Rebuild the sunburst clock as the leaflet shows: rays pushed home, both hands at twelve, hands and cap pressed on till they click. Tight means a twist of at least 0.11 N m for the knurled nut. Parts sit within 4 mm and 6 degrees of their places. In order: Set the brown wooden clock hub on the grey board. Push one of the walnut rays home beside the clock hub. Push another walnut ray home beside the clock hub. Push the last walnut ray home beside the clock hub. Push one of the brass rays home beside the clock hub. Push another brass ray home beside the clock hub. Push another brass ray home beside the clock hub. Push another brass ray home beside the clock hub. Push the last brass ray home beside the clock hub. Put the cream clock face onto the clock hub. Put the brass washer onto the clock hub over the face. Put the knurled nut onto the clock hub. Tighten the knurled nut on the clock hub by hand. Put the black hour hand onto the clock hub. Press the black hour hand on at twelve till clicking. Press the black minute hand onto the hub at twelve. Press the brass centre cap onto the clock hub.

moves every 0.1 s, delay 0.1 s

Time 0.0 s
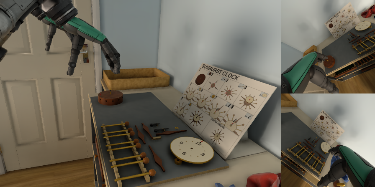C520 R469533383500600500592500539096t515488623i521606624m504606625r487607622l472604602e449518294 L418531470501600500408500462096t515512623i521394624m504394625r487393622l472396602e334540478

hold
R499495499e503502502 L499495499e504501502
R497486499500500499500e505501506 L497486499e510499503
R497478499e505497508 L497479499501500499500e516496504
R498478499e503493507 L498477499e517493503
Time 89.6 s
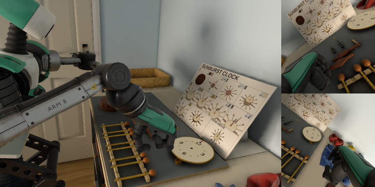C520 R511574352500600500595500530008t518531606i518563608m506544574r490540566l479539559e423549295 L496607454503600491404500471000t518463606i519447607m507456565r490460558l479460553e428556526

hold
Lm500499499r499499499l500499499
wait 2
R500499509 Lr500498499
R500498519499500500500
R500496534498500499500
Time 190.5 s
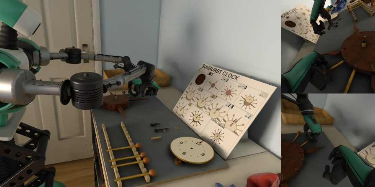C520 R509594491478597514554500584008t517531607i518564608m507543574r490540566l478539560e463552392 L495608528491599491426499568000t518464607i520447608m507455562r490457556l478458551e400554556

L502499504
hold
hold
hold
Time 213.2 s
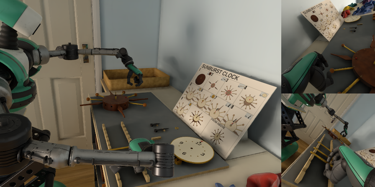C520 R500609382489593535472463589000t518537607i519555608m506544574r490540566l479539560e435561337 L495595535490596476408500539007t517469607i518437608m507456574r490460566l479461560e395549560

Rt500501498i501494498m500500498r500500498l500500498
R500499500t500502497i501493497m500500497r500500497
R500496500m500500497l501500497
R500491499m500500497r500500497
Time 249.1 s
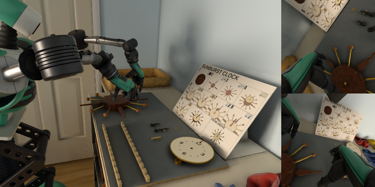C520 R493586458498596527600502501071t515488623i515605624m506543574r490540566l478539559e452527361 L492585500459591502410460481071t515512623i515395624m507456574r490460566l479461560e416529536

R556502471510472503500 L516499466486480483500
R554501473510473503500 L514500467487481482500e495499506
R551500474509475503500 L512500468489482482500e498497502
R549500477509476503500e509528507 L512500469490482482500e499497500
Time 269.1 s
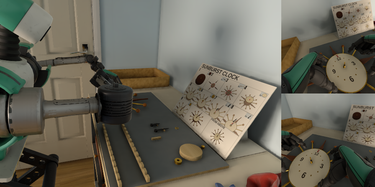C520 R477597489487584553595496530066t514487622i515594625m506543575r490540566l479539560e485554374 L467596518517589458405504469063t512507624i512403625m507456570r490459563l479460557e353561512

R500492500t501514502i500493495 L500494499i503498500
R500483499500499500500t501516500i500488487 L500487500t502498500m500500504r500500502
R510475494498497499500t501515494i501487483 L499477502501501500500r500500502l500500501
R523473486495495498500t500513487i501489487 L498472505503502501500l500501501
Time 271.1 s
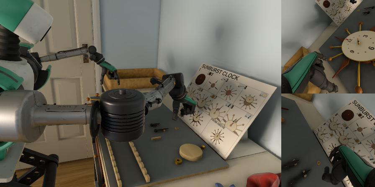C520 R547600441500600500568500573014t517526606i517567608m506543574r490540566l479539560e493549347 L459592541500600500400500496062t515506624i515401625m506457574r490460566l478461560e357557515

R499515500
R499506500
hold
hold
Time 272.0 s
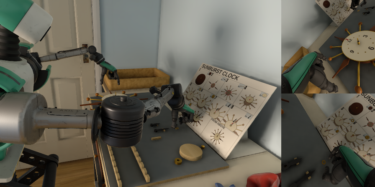C520 R546609443500600500568500574014t517527606i517567608m506543574r490540566l479539560e492554349 L459592541500600500400500496062t515506624i515401625m506457574r490460566l478461560e357557515

R500513504e499503506
R500511501
hold
R499506499i500500501
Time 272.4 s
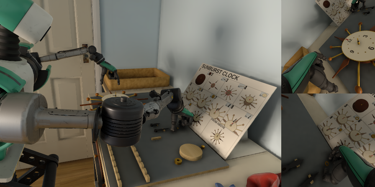C520 R547613445500600500568499573013t517527606i517567607m506543574r490540566l479539560e492555352 L459591541500600500400500496062t515506624i515401625m506457574r490460566l478461560e357557515

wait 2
R499504500
R499502500t500500501 L501500500
Ri499500502
hold
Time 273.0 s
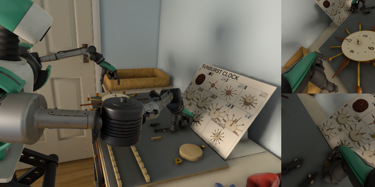C520 R547613445500600500568500573013t517527607i517567607m506543574r490540566l479539560e492555352 L459592541500600500400500496062t515506624i515401625m506457574r490460566l478461560e357557515

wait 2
Rt501503500i500498501
Rt501505500i501495501
hold
Ri501495500
Rt500502500i501495500
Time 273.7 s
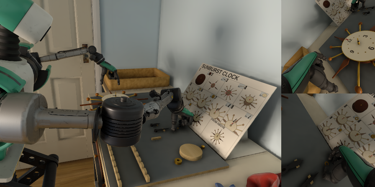C520 R547613445500600501568499573008t518531607i518565608m506543574r490540566l479539560e492555352 L459592541500600500400500496062t515506624i515401625m506457574r490460566l478461560e357557515

Ri500495500
Rt500502500i500495500
Rt500502500i500495501
Rt500503500
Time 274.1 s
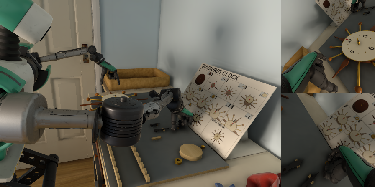C520 R547613445500600500568499573004t518533607i518560608m506543574r490540566l479539560e492555352 L459592541500600500400500496062t515506624i515401625m506457574r490460566l478461560e357557515

Rt500503500i501495500
Rt500499499i500499499
Rt500501498i500497498m500500499r500500499l500500499
R499503498t500502497i500496497m500500497r500500497l501500497
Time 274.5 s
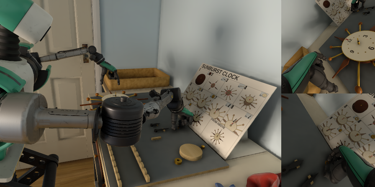C520 R547613445500600501568499573002t518534607i518559608m506543574r490540566l479539560e492555352 L459592541500600500400500496062t515506624i515401625m506457574r490460566l478461560e357557515

R499499498
R499494498i501496499m500500497r500500497
R500488499t500503499m500500497r500500497l501500497
R500484500t500502499m500500497
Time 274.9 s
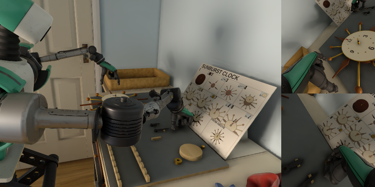C520 R546612445500600500568500573002t518534606i518559608m506543571r490540563l479539557e492554351 L459592541500600500400500496062t515506624i515401625m506457574r490460566l478461560e357557515

R500484500t500501500i500497499m500500497r500500497l500501498
R500485500m500501498r500501498
R500490500i500498499
Rr499501500
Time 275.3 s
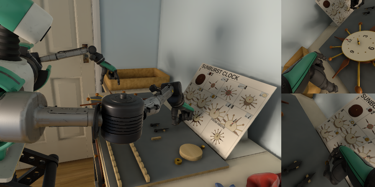C520 R546606445500600500568500574003t518533606i518558608m506544567r491541560l479540554e492552351 L459592541500600500400500496062t515506624i515401625m506457574r490460566l478461560e357557515

hold
hold
hold
R500491500
R500481500
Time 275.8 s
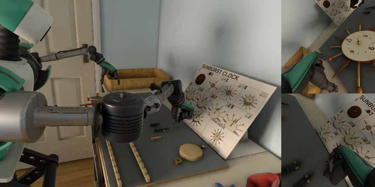C520 R546605445500600500568500574003t518533606i518558608m506544567r490541560l479540554e492552351 L459592541500600500400500496062t515506624i515401625m506457574r490460566l478461560e357557515

R499467501e500483500
R496459502
R485459512500497500500
R471469522500494500500
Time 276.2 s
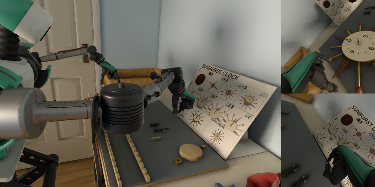C520 R545591446500600500568500574003t518533606i518558608m506544567r490541560l479540554e492547351 L459591541500600500400500496062t515506624i515401625m506457574r490460566l478461560e357557515

R459483531500492500500t500503499i500497499m500500501
R454494535500491500500e496494517
R451500537500490500500e495496521
R451499537500490500500e494497524
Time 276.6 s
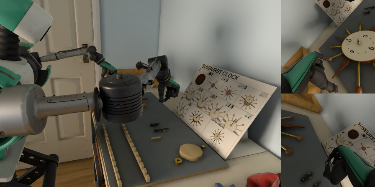C520 R529586459501600500559500581003t517534607i518558608m506544568r490541560l479540554e491543356 L459592541500600500400500496062t515506624i515401625m506457574r490460566l478461560e357557515

R451499536500490501500e493500526
R452500536500490501500e491499527
R452500537501491500500
R451499537501491500500
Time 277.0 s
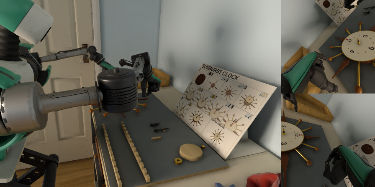C520 R510586474500600500547500589003t517534607i518558608m506544568r490541560l479540554e488542367 L459592541500600500400500496062t515506624i515401625m506457574r490460566l478461560e357557515

R451499536501490500500
R451500536500490500500
R452500536500491500500e478499534
R452500536500491500500e475498534
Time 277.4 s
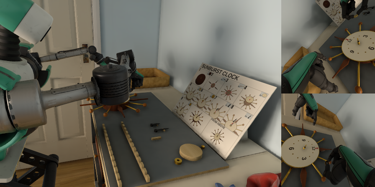C520 R490586489500600500534500594003t517534607i518558608m506544568r490541560l479540554e482543380 L459592541500600500400500496062t515506624i515401625m506457574r490460566l478461560e357557515

R457500533501491500500
R463502527501492500500
R477505518501495500500
R488509509
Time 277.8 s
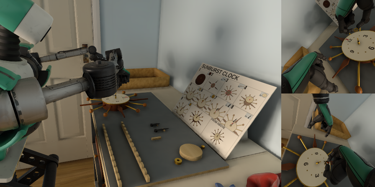C520 R473587503500600500522500597003t517534607i518558608m506544568r490541560l479540554e471543394 L459592541500600500400500496062t515506624i515401625m506457574r490460566l478461560e357557515

R497508502
hold
hold
hold
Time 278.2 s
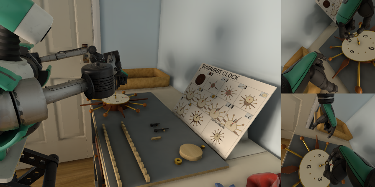C520 R472589504500600501522500597003t517534607i518558608m506544568r490541560l479540554e471545395 L459592541500600500400500496062t515506624i515401625m506457574r490460566l478461560e357557515

hold
R499503500501500497500
R499506499502500494500
R499509498502500494500
R499510499502500496500
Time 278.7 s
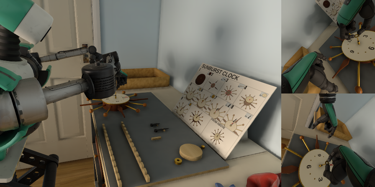C520 R472591504505600502522497597003t517534607i518558608m506544568r490541560l479540554e472545394 L459592541500600500400500496062t515506624i515401625m506457574r490460566l478461560e357557515

R499512499
R500513500
R500513500
R500512500
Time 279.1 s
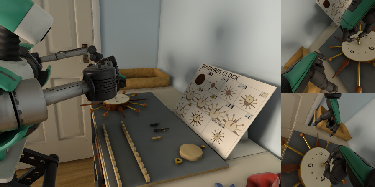C520 R472596504507600503522495597003t517534607i518558608m506544568r490541560l479540554e472547394 L459592541500600500400500496062t515506624i515401625m506457574r490460566l478461560e357557515

R500507499
hold
hold
hold
